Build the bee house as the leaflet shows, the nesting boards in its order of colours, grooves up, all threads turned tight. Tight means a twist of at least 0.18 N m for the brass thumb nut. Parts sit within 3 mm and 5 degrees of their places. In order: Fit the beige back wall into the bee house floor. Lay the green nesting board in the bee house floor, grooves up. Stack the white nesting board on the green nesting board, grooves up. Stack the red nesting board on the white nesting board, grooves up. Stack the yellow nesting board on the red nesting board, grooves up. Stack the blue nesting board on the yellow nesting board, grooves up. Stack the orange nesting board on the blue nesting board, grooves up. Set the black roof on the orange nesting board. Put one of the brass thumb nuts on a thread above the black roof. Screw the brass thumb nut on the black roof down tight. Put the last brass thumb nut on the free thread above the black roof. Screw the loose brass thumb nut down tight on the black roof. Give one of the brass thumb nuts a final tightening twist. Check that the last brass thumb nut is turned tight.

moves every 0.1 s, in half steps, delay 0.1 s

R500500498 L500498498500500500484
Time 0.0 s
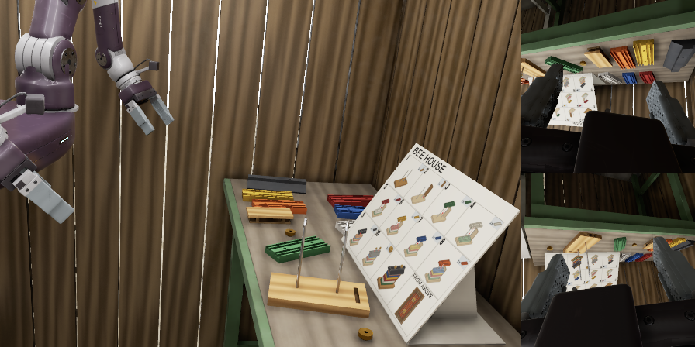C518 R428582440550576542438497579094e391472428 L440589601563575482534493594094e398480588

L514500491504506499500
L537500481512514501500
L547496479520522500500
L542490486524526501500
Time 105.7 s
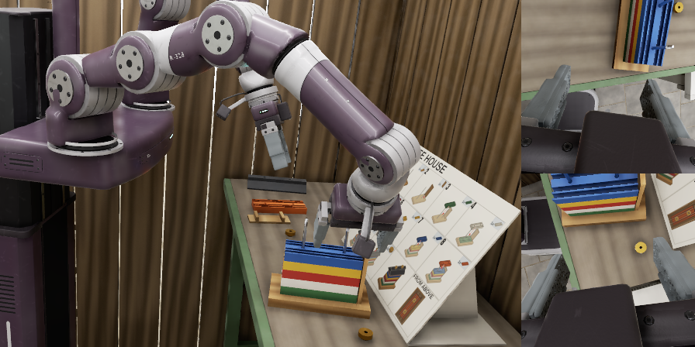C518 R545590445499581559600500502094e493512441 L521580514538590477486481403078e466472549

L494488605492500498500
L491494607493496496500
L487500608497494495500
L481506608503490497500
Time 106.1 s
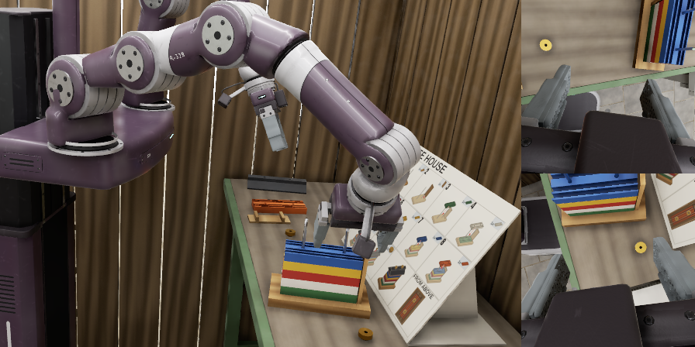C518 R545590445499581559600500502094e493512441 L519578536539587471486475404078e464467562

L477514608507488497500
L475522605511486498500
L470530604516482501500
L464538601520480504500
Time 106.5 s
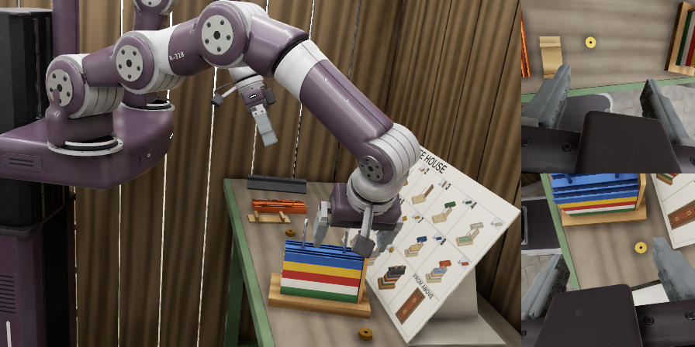C518 R545590445499581559600500502094e493512441 L514582559543588479494479402078e462468571

L461548596521480507500
L460558590523480509500
L462566582521482509500e515546517
Re500502500 L466574572517486508500e549550529
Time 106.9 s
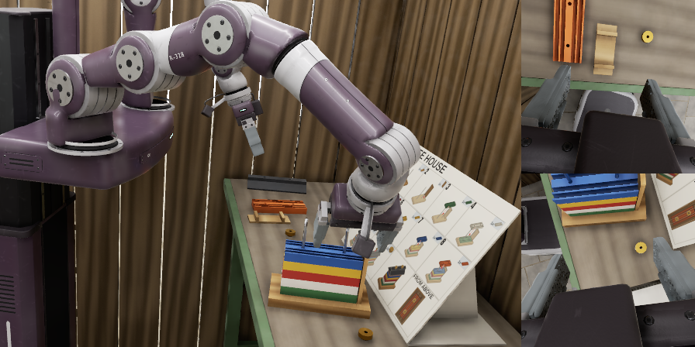C518 R545590445499581559600500502094e493512441 L506594578540591497509493401078e461474575

L479584561511490506500
L492592545
L506590530504498501500
L517582518
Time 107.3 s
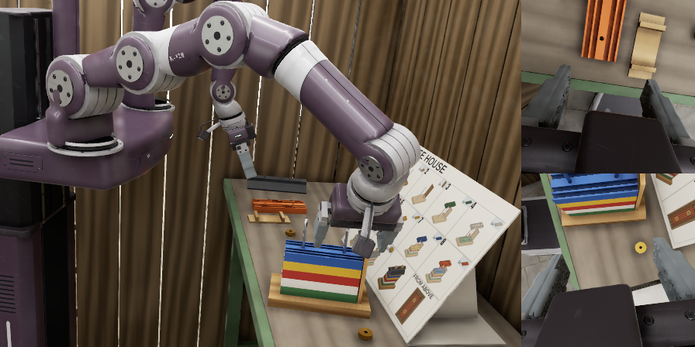C518 R545590445499581559600500502094e493512441 L504614589537593504514499401078e475488584

L516564510
L511540504
L506520501
L500508500
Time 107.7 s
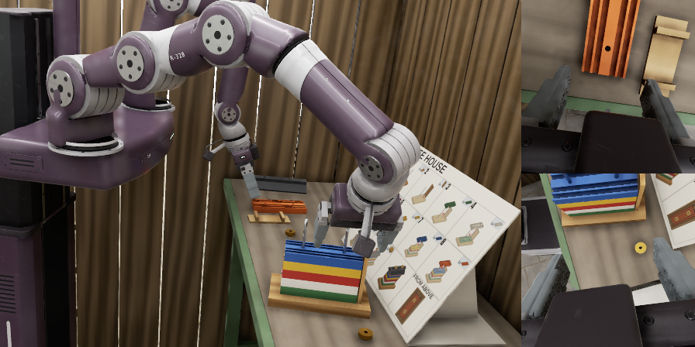C518 R545590445499581559600500502094e493512441 L507626591537593505514500401078e485502587

hold
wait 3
L500498500
hold
hold
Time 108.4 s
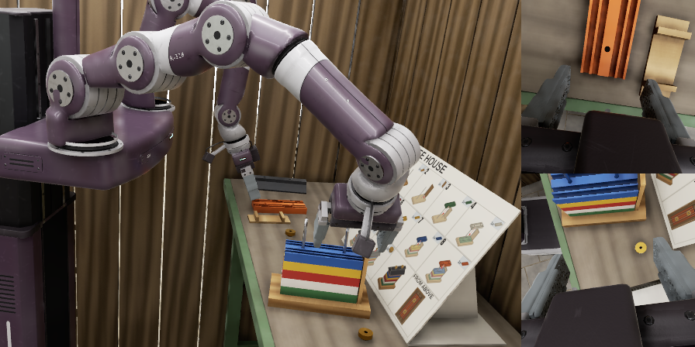C518 R545590445499581559600500502094e493512441 L507626590537593505514500401078e485503587

hold
L513522507
L526544514
L524546511
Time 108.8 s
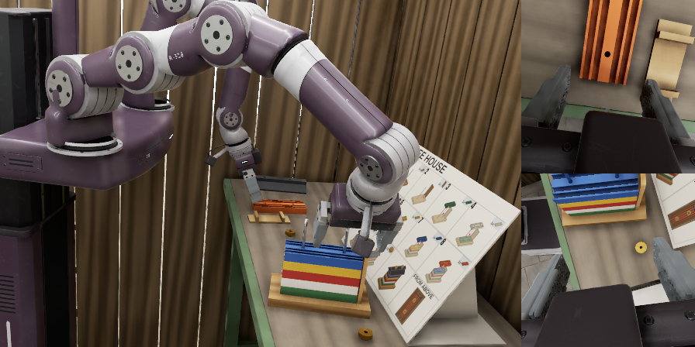C518 R545590445499581559600500502094e493512441 L510630591537593505514500401078e487505588

L515536505
L506520501500500498500
hold
hold
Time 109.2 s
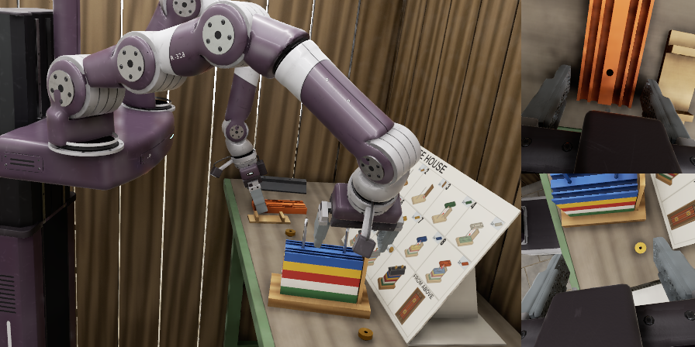C518 R545590445499581559600500502094e493512441 L513637592537593505514500401078e491514589

hold
L498498502500500500460
L500498502500500500460
L498500502500500500460
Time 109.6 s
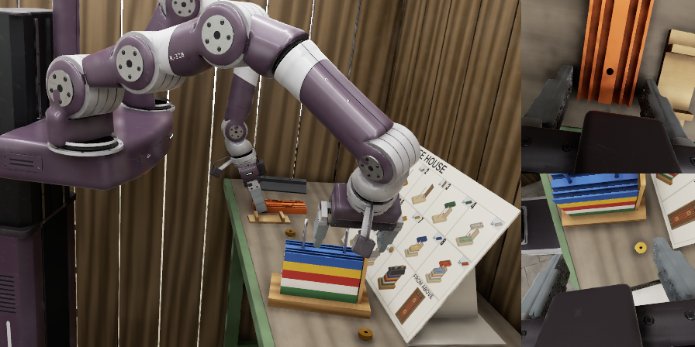C518 R545590445499581559600500502094e493512441 L513636592537593505514500401059e491514589

L498500500500500500490
L498492500500500500490
L498454498500500500490
L502414492
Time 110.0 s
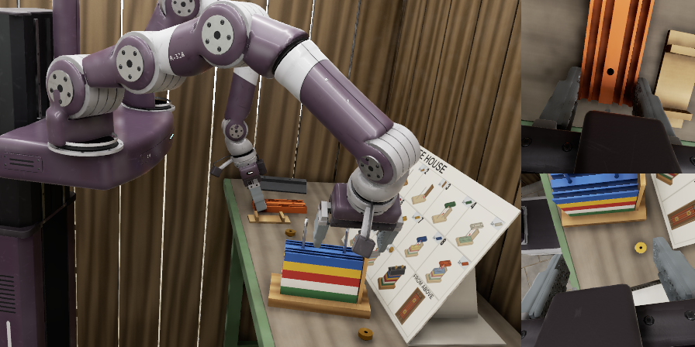C518 R545590445499581559600500502094e493512441 L513636592537593506514500401057e491513589

L506404471497502503500
L513414448496502507500
L520428427495504515500
L523442413491508521500
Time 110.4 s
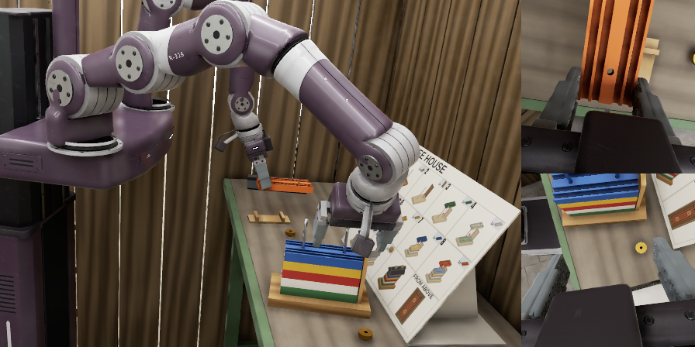C518 R545590445499581559600500502094e493512441 L515616584534594504514500401057e483495581

Re500502498 L522452407493508521500e483468445
L521458404498508518500
L516464397502508511500
L512470394503508503500
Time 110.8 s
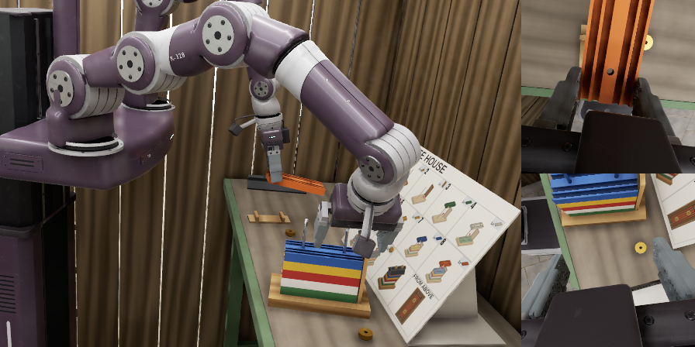C518 R545590445499581559600500502094e493512441 L520605565519598501508500400057e478487569

L514472395505508497500
L514474395504508493500
L512476396500508490500
L510476396499510487500
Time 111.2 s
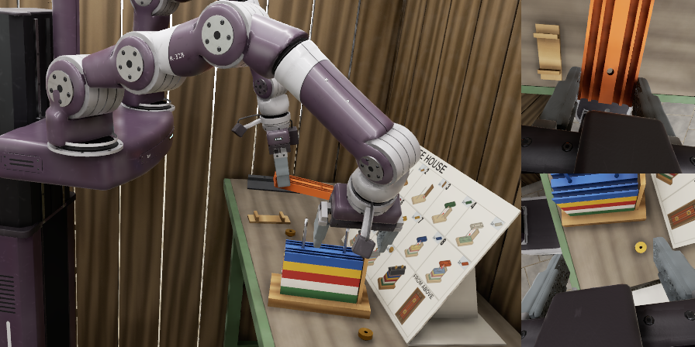C518 R545590445499581559600500502094e493512441 L524600542522597505503504400057e474487557

L508478395499510487500
L507478393497510487500
L507478393494508489500
L504478395494508491500
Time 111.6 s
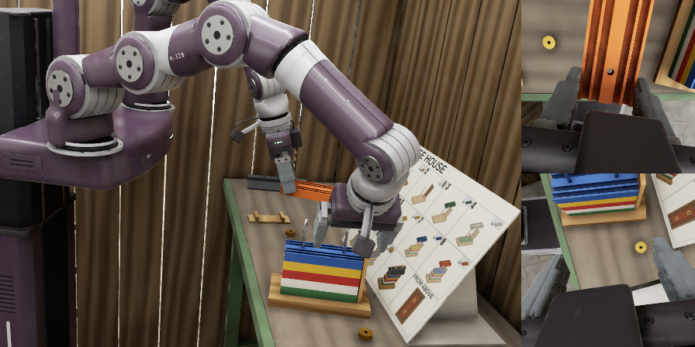C518 R545590445499581559600500502094e493512441 L527595519532595503497504400057e471489547

L506478395494508491500
L508476395494506491500
L506476405
L504476415
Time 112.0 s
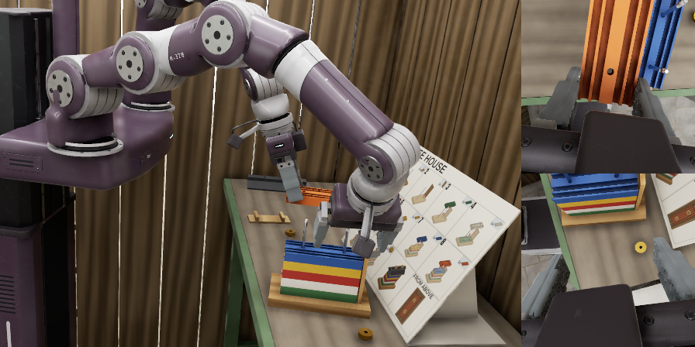C518 R545590445499581559600500502094e493512441 L529591496537593499493501400057e470492537

L504480431498502500500
L505484450
L503488468
L500490482
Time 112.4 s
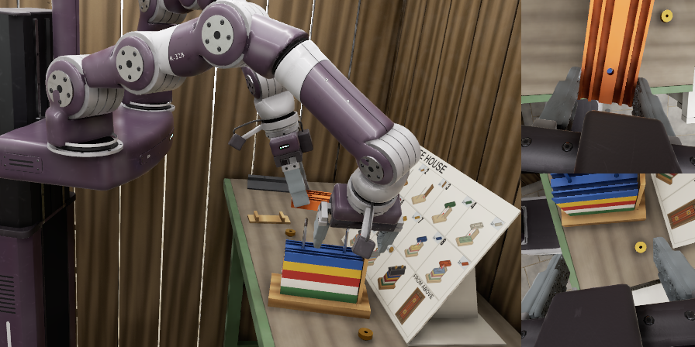C518 R545590445499581559600500502094e493512441 L530587482537593498492501400057e471496529

L500494492
hold
hold
hold
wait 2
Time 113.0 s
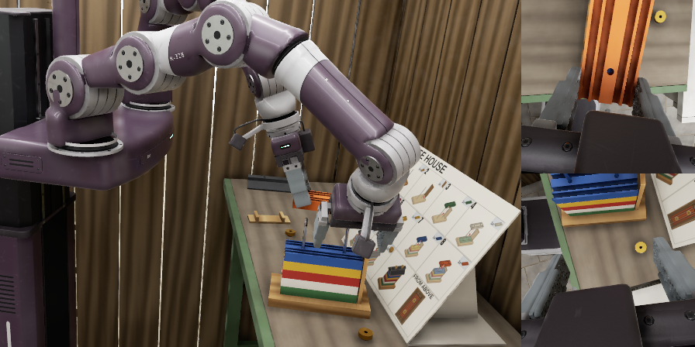C518 R545590445499581559600500502094e493512441 L530587480537593498492501400057e471496528

hold
L497498503
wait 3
L493516505500500498500
L491532506
L493530505498500498500
L497522503
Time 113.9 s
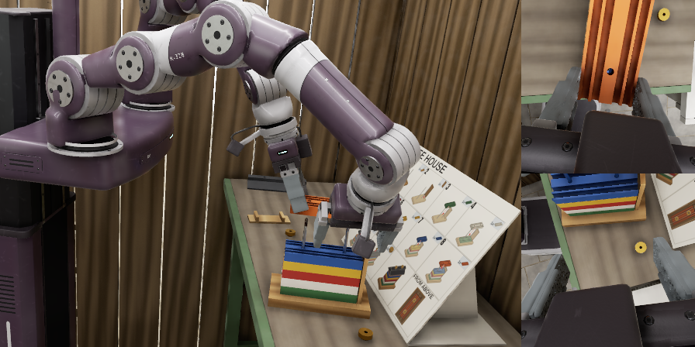C518 R545590445499581559600500502094e493512441 L529590481538592498492501400057e471498527

L497516503
L497512503
L498506502
hold
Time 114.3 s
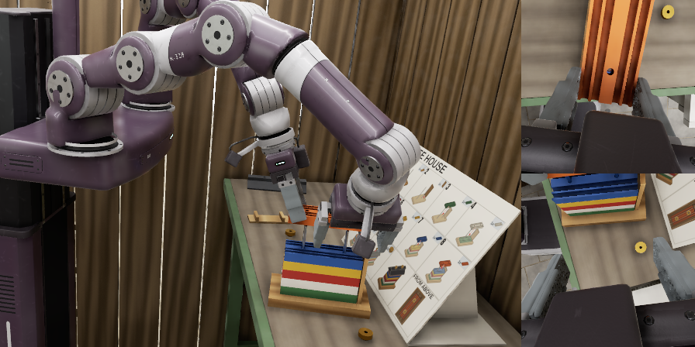C518 R545590445499581559600500502094e493512441 L529595481538592498492501400057e472500526

hold
L499498504
L499502504
L497524503
L498548502
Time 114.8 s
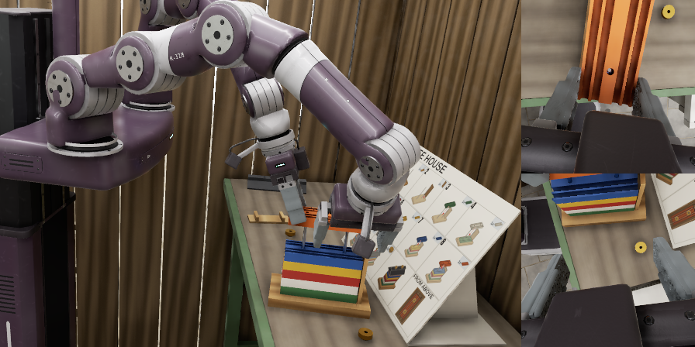C518 R545590445499581559600500502094e493512441 L529596481538592497492501400057e472501526

L500556502
L498548502
L498534502
L498518502
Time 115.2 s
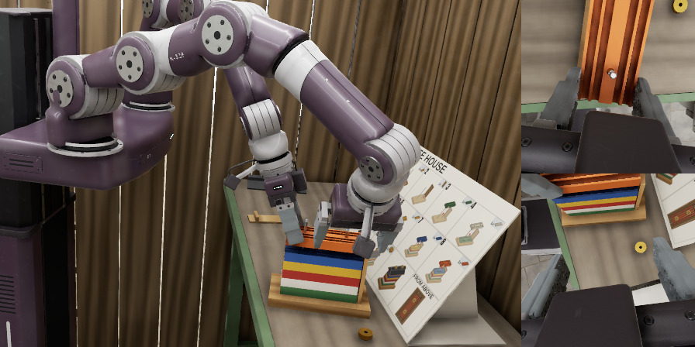C518 R545590445499581559600500502094e493512441 L529607481538592498492501400057e474508523

hold
hold
L500500502500500500521
hold
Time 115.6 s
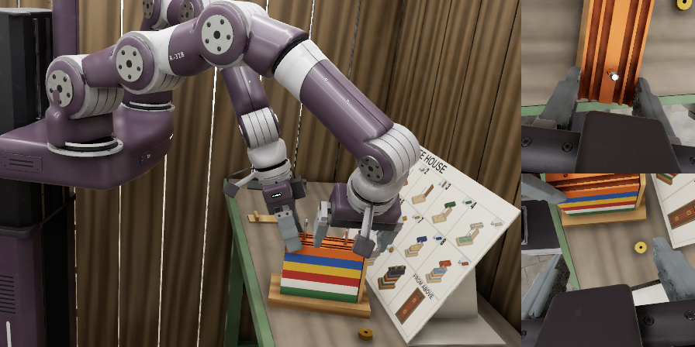C518 R545590445499581559600500502094e493512441 L529610481538592497492501400057e475509523

hold
hold
R491496502 L493490503
R457486499498504500500 L479454504
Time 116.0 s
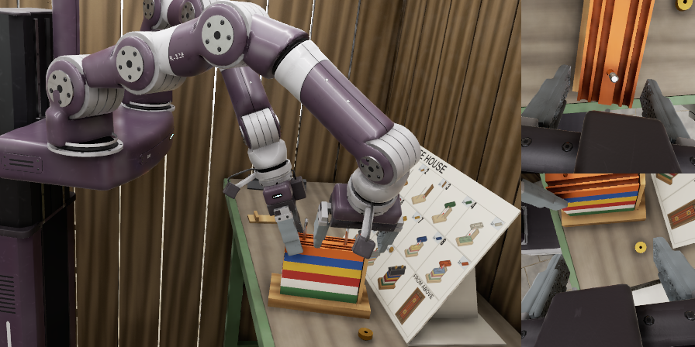C518 R545590445499581559600500502094e493512441 L529610481538592498492501400078e475510523

R419474497496508501500 L463418509
R398468499493516503500 L454412525500508498500
R396468498489524502500 L457430540502516500500
R400470497489528504500 L469462549504526501500
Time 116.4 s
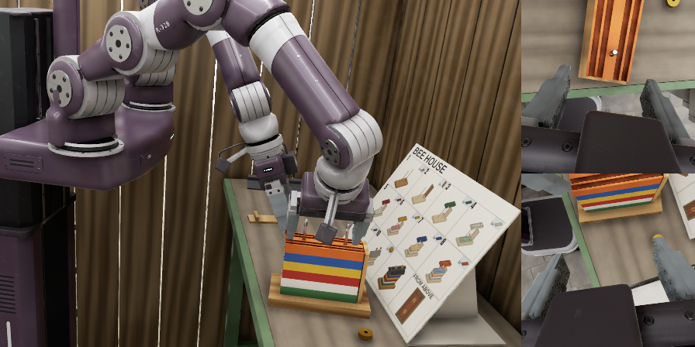C518 R534587444502582557600501497094e484497441 L525598482539592497491500400078e468498528

R402472497489530504500 L481490551504534499500
R402472497491530504500 L487506552502536498500
R400472499493528505500 L486510554501536496500
R404474500493522503500 L486510554501538494500
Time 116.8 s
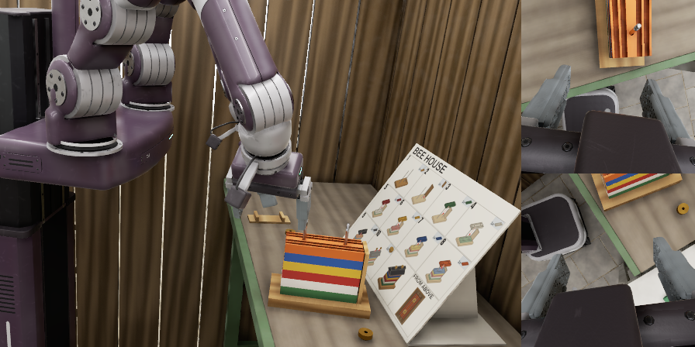C518 R510581443514587548596500471094e466479445 L518592493538592489466503406078e464490538

R410476501496516501500 L488512555499538494500
R432482502498510502500 L491514553497536493500
R459488501 L493512554495536493500
R481494502 L494512556495536495500
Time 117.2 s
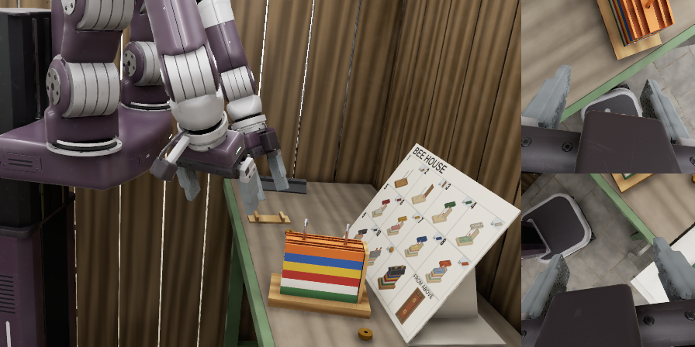C518 R491576443521588543591499458094e452471450 L516595505538590477441504420078e463488547

R493498503 L494512556497536495500
L496510558497536497500
L495508560498536498500
L495506562500536500500
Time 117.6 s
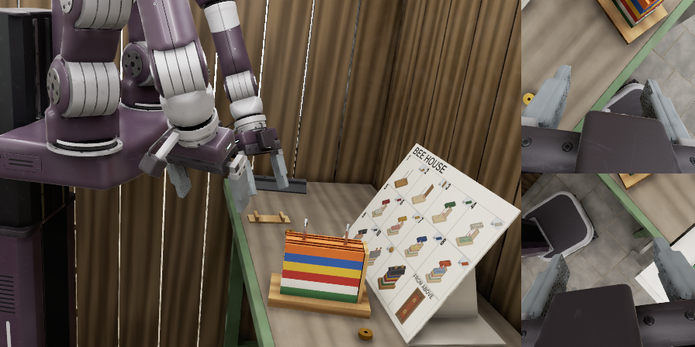C518 R489575443520588543591500458094e451470451 L514598517532587463420503440078e466487555

L494506564502536500500
L496504567506536501500
L497502569510536502500
L497500571512536503500
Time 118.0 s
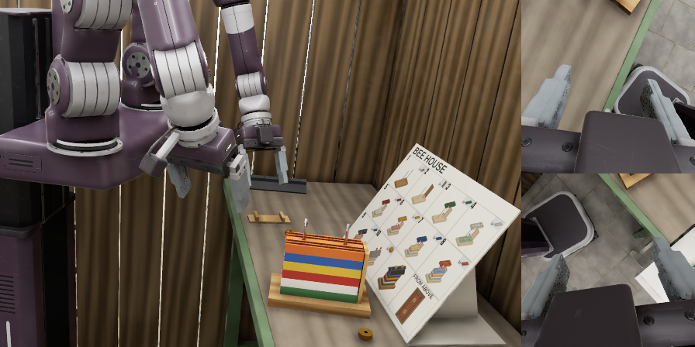C518 R489575443520588543591500458094e451470451 L513599531520588456406504465078e474485563

L498498575514536503500
L500494578514534501500
L500490576515530499500
L499490561513520499500
